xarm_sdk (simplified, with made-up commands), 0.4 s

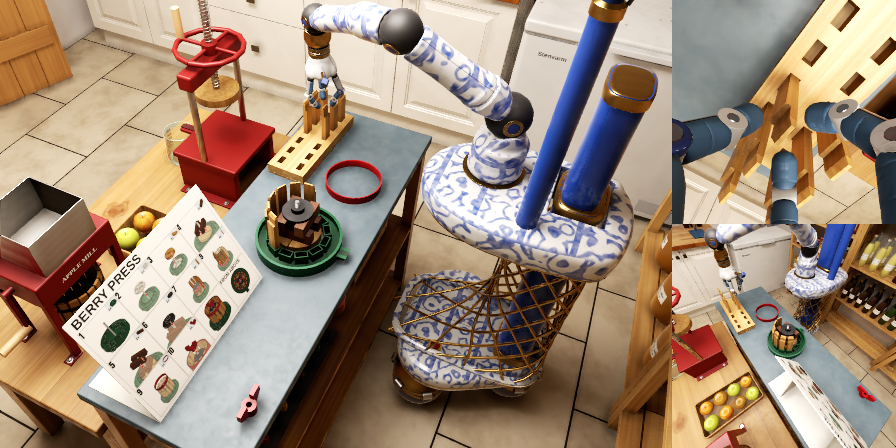R 576 -51 186, -9 -2 -100, 99 7 -9, 32, tips 0 -24 146, 21 12 147, -21 12 146. Base. Camera -34 1184 1164, 28 -61 -74, -90 -43 1
arm.set_servo_cartesian([576.1, -51.0, 186.3, -174.9, 0.9, 94.1])
arm.set_gripper_position(190)
arm.move_thumb(0.0, -23.7, 146.4)
arm.move_index(20.7, 11.8, 146.8)
arm.move_middle(-20.8, 12.2, 146.4)
base.move(0.0, 0.0, 0.0)

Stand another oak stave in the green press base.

arm.set_servo_cartesian([583.7, -72.0, 174.6, -175.1, 1.1, 87.3])
arm.set_gripper_position(191)
arm.move_thumb(0.0, -23.0, 146.2)
arm.move_index(20.4, 12.0, 146.8)
arm.move_middle(-21.1, 12.2, 146.1)
base.move(0.0, -0.1, 0.0)
